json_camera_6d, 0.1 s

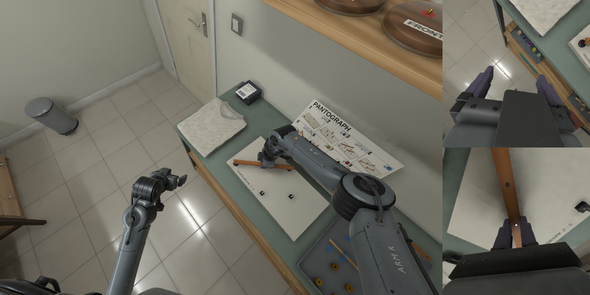R 217 86 861, 0 43 90, -11 90 -42, 21. L -207 121 719, 9 -4 100, 98 21 -8, 94. Base. Camera 864, 0 -43 -90
{"right": {"position": [0.217, 0.086, 0.861], "rotation": [0.993, 0.104, -0.049, -0.114, 0.898, -0.424], "gripper": 0.021}, "left": {"position": [-0.207, 0.121, 0.719], "rotation": [0.202, -0.978, -0.054, 0.975, 0.206, -0.078], "gripper": 0.094}, "base": [0.000, 0.000, 0.000]}

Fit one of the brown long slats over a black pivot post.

{"right": {"position": [0.217, 0.090, 0.869], "rotation": [0.993, 0.103, -0.048, -0.114, 0.898, -0.424], "gripper": 0.000}, "left": {"position": [-0.207, 0.121, 0.719], "rotation": [0.202, -0.978, -0.054, 0.975, 0.206, -0.078], "gripper": 0.094}, "base": [0.000, 0.000, 0.000]}
